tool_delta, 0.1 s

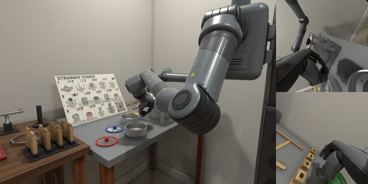R 114 205 1359, -16 97 18, -69 -24 68, 38, tips 16 20 123, 26 74 125, 6 74 125, -13 40 66. L 33 232 826, -23 85 47, -78 13 -61, 14, tips 17 -26 123, 25 -67 125, 6 -45 67, -13 -41 59. Base. Camera 312, 0 15 99, 100 0 0

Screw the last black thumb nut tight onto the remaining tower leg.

R500500500500500500499t500500500i500500500m500500500r500500500 L520499497505488505486t501495499i500505499m500500500r500500500 B500500500
